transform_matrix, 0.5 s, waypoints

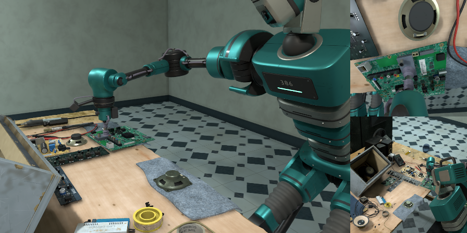R 442 -451 719, 1 0 -100, 11 -99 0, 0. Camera 730 459 1040, -50 -82 -27, -85 52 -1
matrix: 0.994 0.113 0.006 0.442 0.113 -0.994 0.001 -0.451 0.006 0.000 -1.000 0.719; gripper: 0.000

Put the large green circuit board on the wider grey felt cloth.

matrix: 0.994 0.113 -0.001 0.442 0.113 -0.994 0.005 -0.451 -0.001 -0.006 -1.000 0.718; gripper: 0.040
